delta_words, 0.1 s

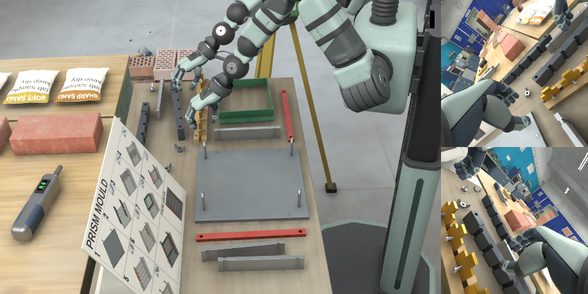R -154 968 1511, -25 96 -11, -87 -27 -40, 29, tips 12 19 104, 18 60 105, 3 60 105, -10 61 102. L -95 963 1323, 0 100 2, 99 0 15, 39, tips 12 -14 104, 18 -65 105, 3 -65 105, -10 -66 102. Base. Camera 1065, -3 63 78, 100 5 0

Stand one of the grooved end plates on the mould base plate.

R right 2 up 2 near 1 tipaway 0 open 1t501500500i500500500r500500500 L right 2 up 1 tipaway 0t500501500i500500500m500500500r500500500 B539509461
